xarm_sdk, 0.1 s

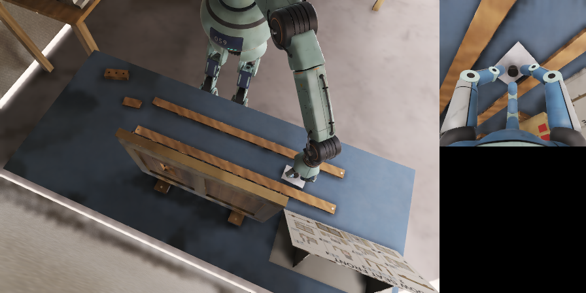R 473 459 50, 1 0 -100, 98 20 1, 32, tips 0 -24 146, 21 12 147, -21 12 147. Base. Camera 874 277 1026, -36 -12 -92, -39 92 3
arm.set_servo_cartesian([473.4, 459.3, 50.2, 179.7, 0.1, 101.5])
arm.set_gripper_position(190)
arm.move_thumb(0.0, -24.1, 146.3)
arm.move_index(20.6, 11.8, 147.0)
arm.move_middle(-20.7, 11.7, 146.6)
base.move(0.0, 0.0, 0.0)

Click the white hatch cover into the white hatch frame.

arm.set_servo_cartesian([474.4, 459.7, 30.2, 179.1, 0.5, 101.5])
arm.set_gripper_position(189)
arm.move_thumb(0.0, -24.4, 146.9)
arm.move_index(20.5, 11.7, 147.1)
arm.move_middle(-20.7, 11.6, 146.7)
base.move(0.1, 0.0, 0.0)
